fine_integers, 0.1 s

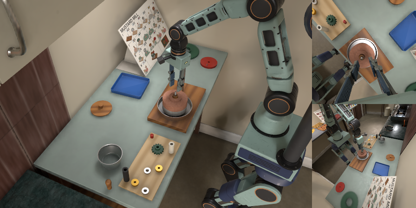R 464 -3 179, 1 0 -100, 96 -27 1, 37. Base. Camera 12 888 1070, 37 -59 -72, -85 -53 0
46376,-340,17911,24942,19007,93,3696,0,0,0

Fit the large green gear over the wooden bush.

49438,-3687,18992,26013,17150,205,7364,2,14,0
